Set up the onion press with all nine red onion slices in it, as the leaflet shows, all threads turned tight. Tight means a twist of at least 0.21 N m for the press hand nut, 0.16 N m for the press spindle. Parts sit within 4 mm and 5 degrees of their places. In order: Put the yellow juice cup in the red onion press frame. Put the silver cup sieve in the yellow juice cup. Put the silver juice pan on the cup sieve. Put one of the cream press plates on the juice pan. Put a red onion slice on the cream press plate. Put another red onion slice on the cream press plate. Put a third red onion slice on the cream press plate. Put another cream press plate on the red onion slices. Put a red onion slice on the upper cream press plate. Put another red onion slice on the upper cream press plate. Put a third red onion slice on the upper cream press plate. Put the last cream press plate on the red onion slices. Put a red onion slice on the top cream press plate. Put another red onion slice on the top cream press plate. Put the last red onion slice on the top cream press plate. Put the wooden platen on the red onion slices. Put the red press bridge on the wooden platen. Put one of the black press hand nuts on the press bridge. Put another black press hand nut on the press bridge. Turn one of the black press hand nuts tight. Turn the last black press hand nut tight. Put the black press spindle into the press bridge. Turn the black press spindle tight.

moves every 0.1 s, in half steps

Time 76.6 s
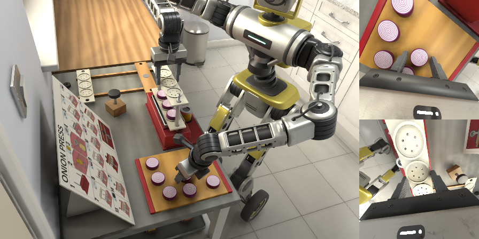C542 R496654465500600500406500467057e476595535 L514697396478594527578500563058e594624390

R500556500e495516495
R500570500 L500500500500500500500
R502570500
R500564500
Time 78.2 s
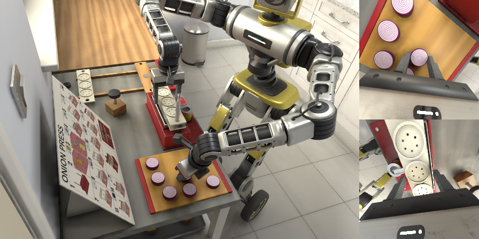C542 R496675465500600500406500467072e474604532 L514697396479594527578500563043e594624390

R500470500 L501470504e504476497
R494442503 L507442513
R465436519 L521438547
R432442536e502482555 L538452582
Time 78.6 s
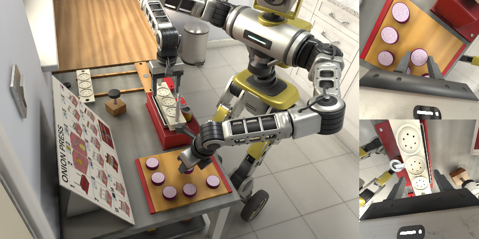C542 R493665467500600500406500467072e475601536 L516687401478594526578500563043e598618389

R413450545 L546460599
R410456550 L546464601
R410458550 L539468605
R412456552 L527468607
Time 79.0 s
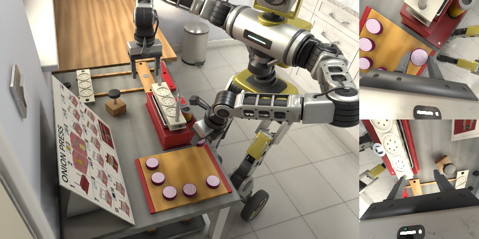C542 R473655478500600499406500467072e475600550 L525679424478594526578500563043e604610388

R415454555 L507466609e467462517
R419450556 L486464609
R426446559 L463466603
R436446557e509490525 L443468595
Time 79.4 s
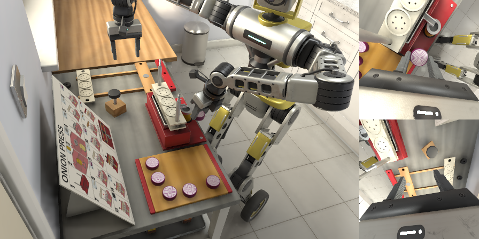C542 R455643490500600499406500467072e477600558 L523671447479594526578500563043e593602393

R452458546e507488517 L427470585
R469472530 L419470577
R485486515 L414474574
L414480572
